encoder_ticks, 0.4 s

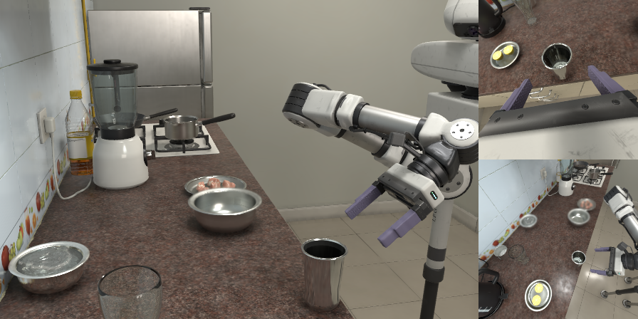R joints 20 114 -67 143 -103 111 117, 543 239 145, 78 4 -62, 5 -100 -1, 110. Torso joints 575. Camera 911 947 492, -18 -94 -28, -98 19 0
2275,3339,1287,3671,878,3311,3376,110,575

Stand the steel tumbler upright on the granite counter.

2270,3348,1311,3667,905,3324,3379,110,575
